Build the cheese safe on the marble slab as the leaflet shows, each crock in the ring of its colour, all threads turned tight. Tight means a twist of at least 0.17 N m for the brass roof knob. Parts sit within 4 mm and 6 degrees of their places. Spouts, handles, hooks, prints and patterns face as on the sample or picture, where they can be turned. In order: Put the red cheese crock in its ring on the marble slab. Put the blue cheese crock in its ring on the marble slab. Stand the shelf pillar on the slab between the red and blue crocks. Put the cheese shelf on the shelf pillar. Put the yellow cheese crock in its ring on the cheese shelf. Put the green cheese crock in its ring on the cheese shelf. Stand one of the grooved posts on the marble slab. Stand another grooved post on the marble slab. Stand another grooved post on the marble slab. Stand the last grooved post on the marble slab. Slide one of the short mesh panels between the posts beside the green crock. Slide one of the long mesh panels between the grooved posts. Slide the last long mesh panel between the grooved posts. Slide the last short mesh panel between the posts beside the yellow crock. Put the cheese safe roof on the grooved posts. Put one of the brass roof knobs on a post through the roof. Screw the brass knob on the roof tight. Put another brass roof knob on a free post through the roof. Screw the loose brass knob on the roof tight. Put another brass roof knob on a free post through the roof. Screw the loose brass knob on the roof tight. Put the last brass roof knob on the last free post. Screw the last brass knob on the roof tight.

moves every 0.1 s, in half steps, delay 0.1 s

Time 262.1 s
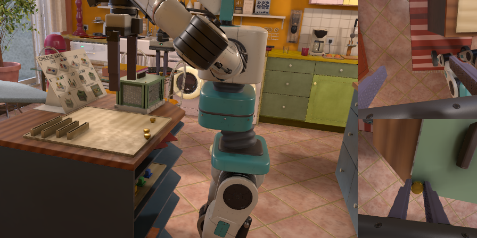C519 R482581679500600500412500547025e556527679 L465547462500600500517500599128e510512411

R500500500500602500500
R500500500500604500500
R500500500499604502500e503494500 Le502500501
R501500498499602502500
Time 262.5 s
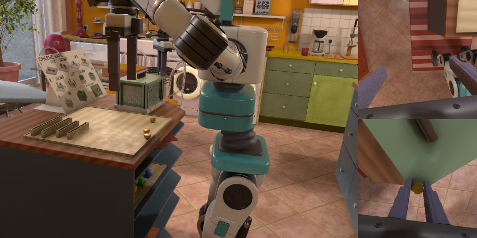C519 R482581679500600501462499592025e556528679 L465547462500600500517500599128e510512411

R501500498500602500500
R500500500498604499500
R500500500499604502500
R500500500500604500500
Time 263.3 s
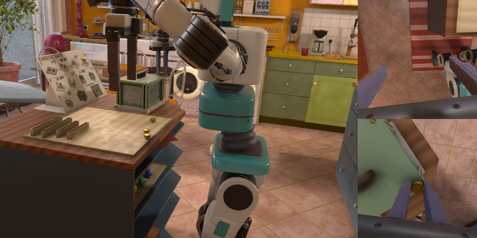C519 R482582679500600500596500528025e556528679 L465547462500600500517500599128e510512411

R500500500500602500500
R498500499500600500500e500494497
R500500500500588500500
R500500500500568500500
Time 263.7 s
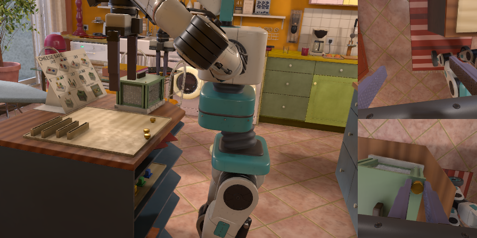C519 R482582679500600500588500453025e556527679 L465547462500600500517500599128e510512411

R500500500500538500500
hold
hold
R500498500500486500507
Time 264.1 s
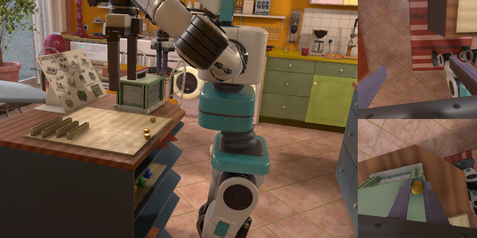C519 R482582679500600500575500433025e556527679 L465547462500600500517500599128e510512411

R500498500500468500500
R500498500500438500500
R500500500500410500500
R500500500500398500500
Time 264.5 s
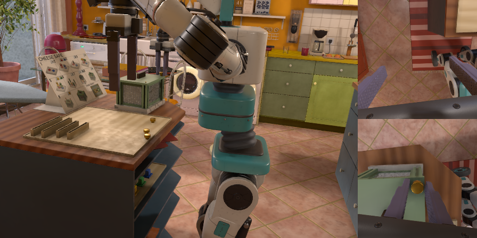C519 R482581679500600500593500464032e556527679 L465547462500600500517500599128e510512411

R500500500500396500500
R500500500500396500500
R500500500500394500500
R500500500500394500500e501496498
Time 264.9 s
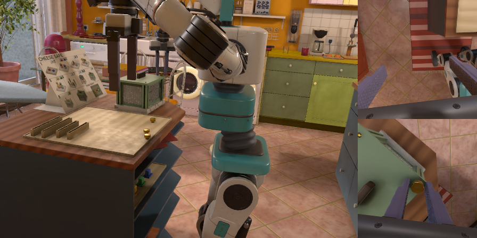C519 R482581679500600500591500541032e556528679 L465547462500600500517500599128e510512411

R500500500500396500500
R500500500500396500500
R500502500500396500500
R500500500500396500500
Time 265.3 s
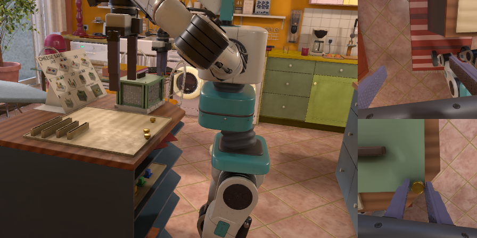C519 R482581679500600500533500594032e556527679 L465547462500600500517500599128e510512411

R500500500500394500500
R500500500500394500500
R500500500500396500500
R500500500500396500500
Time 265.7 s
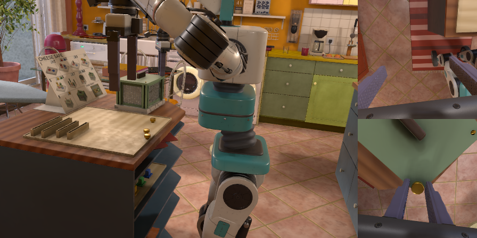C519 R482582679500600500455500589032e556528679 L465547462500600500517500599128e510512411

R500500500500396500500e503494500 Le502500501
R502500501500396500500
R500496500500396500500
R501500498500394500500
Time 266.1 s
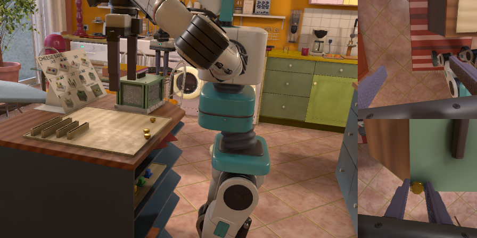C519 R482581679500600500404500529032e556527679 L465547462500600500517500599128e510512411

R500502500500394500500
R500500500500396500500
R500500500501396498500
R500500500501396498500
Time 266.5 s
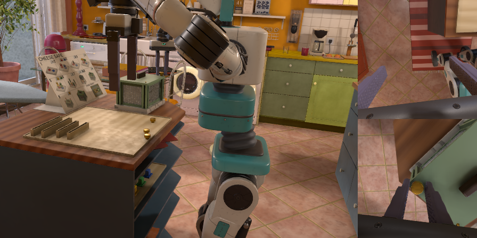C519 R482581679500600500413500451032e556528679 L465547462500600500517500599128e510512411

R500500500500398500500
R500500500500412500500
R500500500500436500497
R500500500500484500500
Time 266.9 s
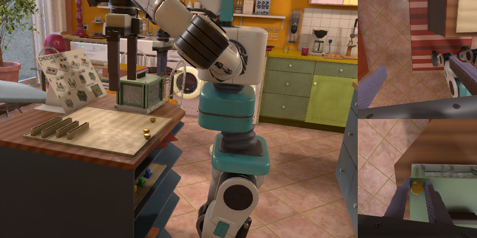C519 R482581679500600500465500406032e556528679 L465547462500600500517500599128e510512411

R500500500500532500500e500492497
R500500500500570500500
R500500500500594500497
R500502500500602500500
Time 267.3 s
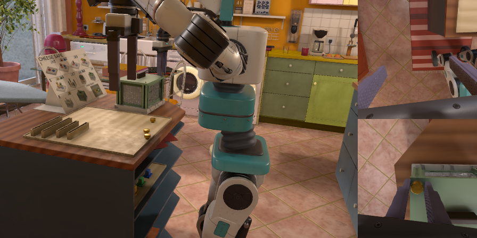C519 R482581679500600500438500422026e556527679 L465547462500600500517500599128e510512411

R500500500500604500497
R500498500500604500500
R500500500500602500500
R500498500500602500500
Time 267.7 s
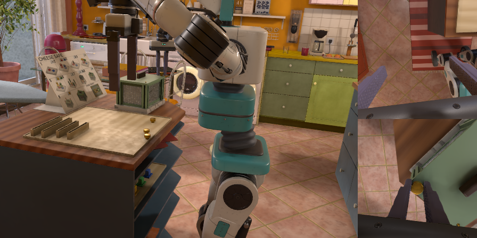C519 R482582679500600500401500490025e556527679 L465547462500600500517500599128e510512411

R500498500500604500500
R500500500500604500500
R500500500500602500500
R500498500500602500500e503494500 Le500502500
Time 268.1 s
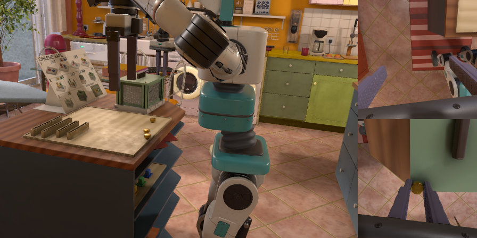C519 R482582679500600500423500563025e555528679 L465547462500600500517500599128e510512411

R500498500500604500500
R500498500500604500500
R501500498500602500500
R501500498502602501500
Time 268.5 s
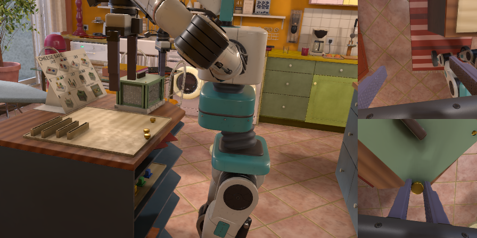C519 R482581679500600500491500600025e556527679 L465547462500600500517500599128e510512411

R500498500500604500500
R500498500500604500500
R500498500500602500500
R500500500500602500500
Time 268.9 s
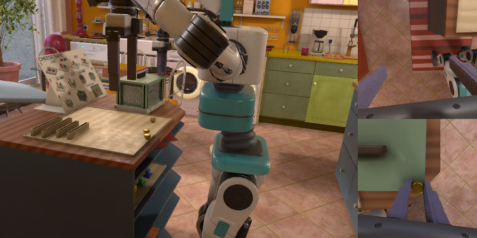C519 R482582679500600500564500577025e556527679 L465547462500600500517500599128e510512411

R500500500500604500500
R500498500500604500500e501494498
R500498500500604500500
R500498500500602500500
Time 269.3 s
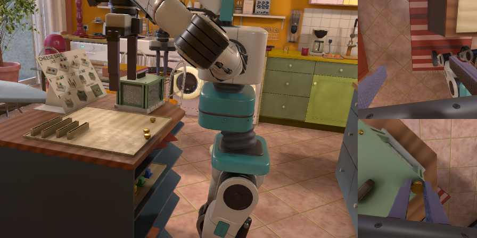C519 R482581679500600500600500508025e556527679 L465546462500600500517500599128e510512411

R501500498500600500500
R500500500500588500500
R500500500500568500500
R500498500500538500500
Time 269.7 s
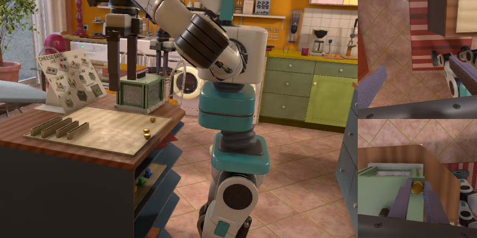C519 R482582679500600500581500441025e556527679 L465547462500600500517500599128e510512411

hold
hold
hold
hold
hold
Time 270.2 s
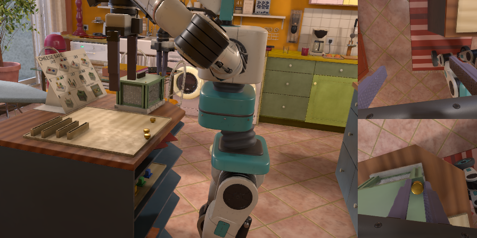C519 R482581679500600500574500433025e556527679 L465547462500600500517500599128e510512411

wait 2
R500498497500488500507
R500498497500468500500
R500498500500438500500
R500498500500410500500
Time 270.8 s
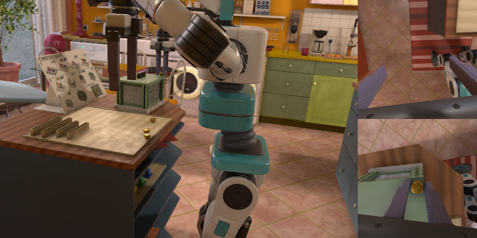C519 R482581679500600500589500455032e556527679 L465547462500600500517500599128e510512411

R500500500500398500500
R500502500501396498500
R500500500500396500500
R500500500500394500500
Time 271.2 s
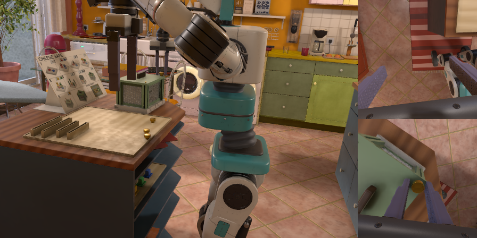C519 R482581679500600500595500532032e555528679 L465547462500600500517500599128e510512411

R502500501500394500500
R500500500500396500500
R500500500500396500500
R500500500500396500500
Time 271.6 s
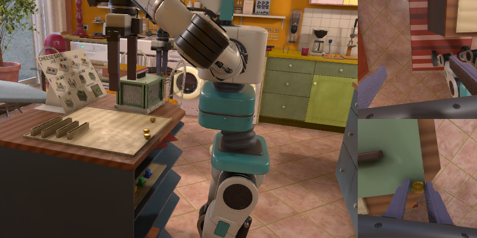C519 R482581679500600500543500590032e555528679 L465547462500600500517500599128e510512411

R500500500500396500500
R500500500500394500500e504494498
R500500500500394500500
R500500500500396500500
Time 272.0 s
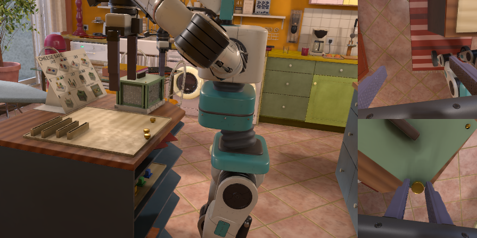C519 R482581679500600500474500596032e555528679 L465546462500600500517500599128e510511411

R500500500500396500500
R500500500500396500500
R500500500500396500500
R500500500500396500500
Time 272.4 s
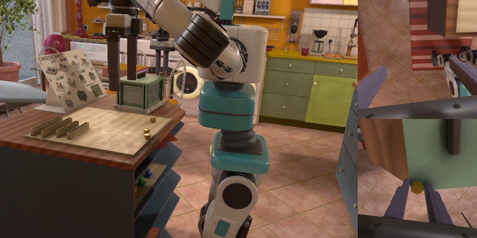C519 R482581679500600500412500548032e556528679 L465547462500600500517500599128e510511411

R502500501500394500500
R500500500500394500500
R500500500500396500500
R500500500501396498500
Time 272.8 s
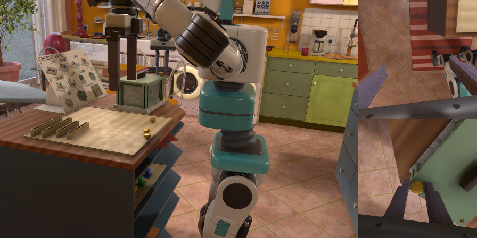C519 R482581679500600500408500461032e556528679 L465547462500600500517500599128e510511411

R500500500501396498500
R498500499500398500500
R500500500500412500500e503494500 Le502500501
R500500500500436500496
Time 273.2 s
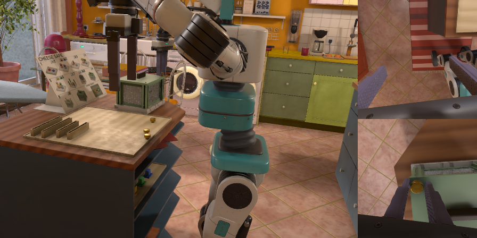C519 R482581679500600500459500409032e556528679 L465547462500600500517500599128e511511411

R500498500500484500500
R500500500500532500500
R500500500500570500496
R502500501500594500500
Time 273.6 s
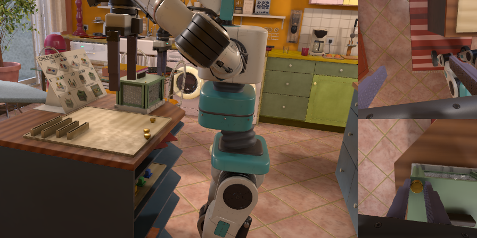C519 R482581679500600500445500416025e556528679 L465547462500600500517500599128e511511411

R500502500500602500496
R500500500500604500500
R500500500500604500496
R500500500500602500500
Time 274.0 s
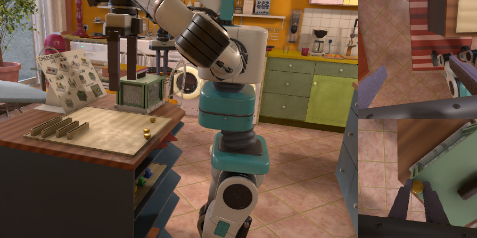C519 R482581679500600500404500471024e556528679 L465547462500600500517500599128e511511411

R500500500500602500500
R500500500500604500500
R500500500499604502500
R501500498499602502500e503494500 Le499500502
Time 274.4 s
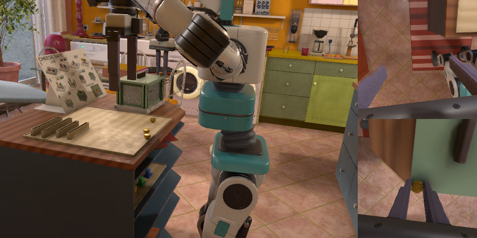C519 R482581679500600501417500556024e556528679 L465547462500600500517500599128e511511411

R501500498499602502500
R500500500498604499500
R500500500498604499500
R501500498500602500500
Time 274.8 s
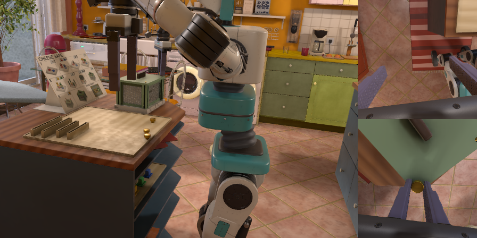C519 R482581679500600500482500598024e556528679 L465547462500600500517500599128e511511411

R501500498499602502500
R500500500499604502500
R498500499497604500500
R498500499498604499500
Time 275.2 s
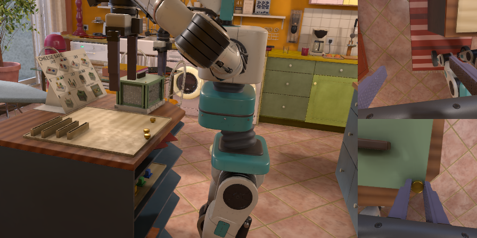C519 R482581679500600500557500582024e556528679 L465547462500600500517500599128e511511411

R498500499500602500500
R500500500499602502500
R500500500499604502500e501496498
R500500500500604500500
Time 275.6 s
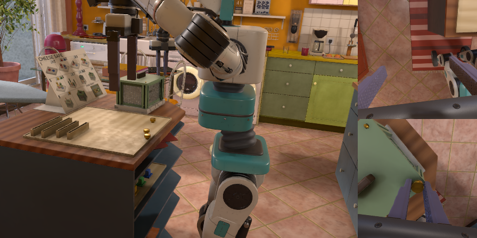C519 R482581679500600500599500517024e556528679 L465546462500600500517500599128e511511411

R498500499500602500500
R500500500500600500500
R500500500500588500500
R500500500500568500500
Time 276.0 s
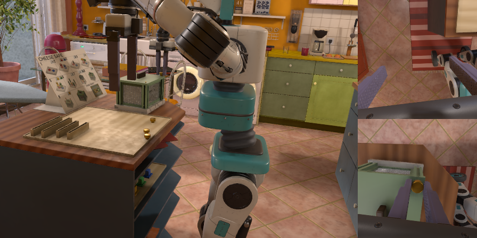C519 R482581679500600500588500452024e555528679 L465547462500600500517500599128e511511411

R500500500500538500500
hold
hold
R500500500500500500500
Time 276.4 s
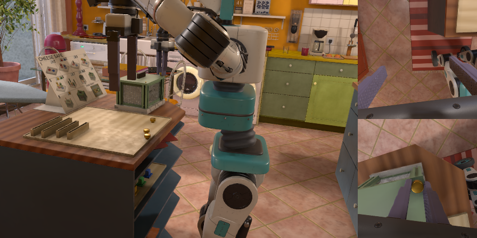C519 R482581679500600500574500433024e555528679 L465547462500600500517500599128e511511411

hold
R500500500500504500490
R500500500500514500500
R500500500500526500500
R500500500500538500500
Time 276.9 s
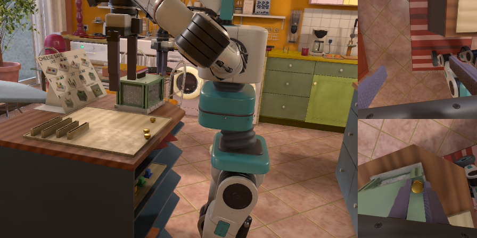C519 R482581679500600500566500425024e555528679 L465547462500600500517500599128e511511411

R500500500500534500500
R500500500500518500500
hold
hold
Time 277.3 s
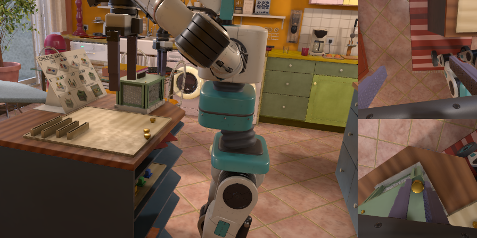C519 R482581679500600500553500415024e555528679 L465547462500600500517500599128e511511411

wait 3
R500502500
hold
hold
R502502501500486500510
R502502501500468500508
R502502501500438500500
R500502500500412500500
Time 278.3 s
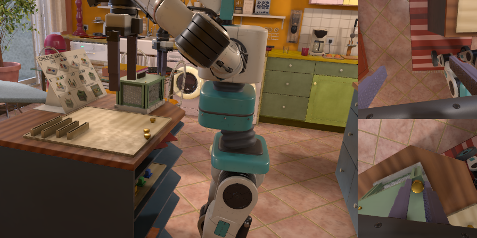C519 R482581679500600500563500422024e556528679 L465547462500600500517500599128e511511411

R500500500500400500500
R500500500500398500500
R500500500502398501500
R500500500502398501500
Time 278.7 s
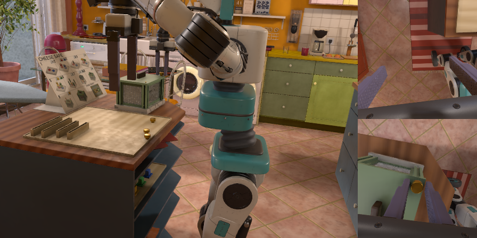C519 R482582679500600500600500493032e556528679 L465547462500600500517500599128e511511411

R500500500500398500500
R500500500500398500500
R498500499500398500500
R500500500500398500500
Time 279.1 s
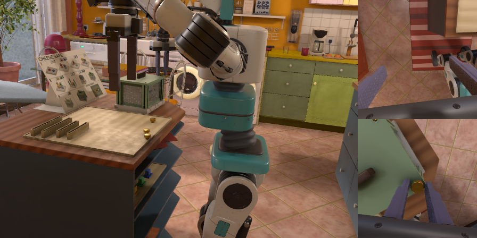C519 R482582679500600500575500566032e556529679 L465547462500600500517500599128e511511411

R500500500500398500500
R500500500500398500500e500494500
R500500500500398500500
R500500500500398500500
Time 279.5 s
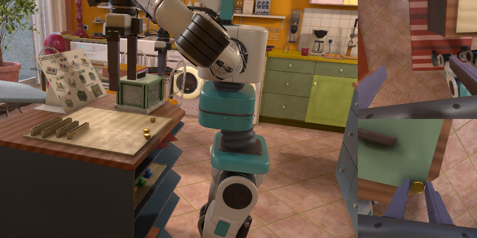C519 R482581679500600500507500600032e556528679 L465546462500600500517500599128e511511411

R500500500500398500500
R500500500500398500500
R500500500500396500500
R500500500500396500500
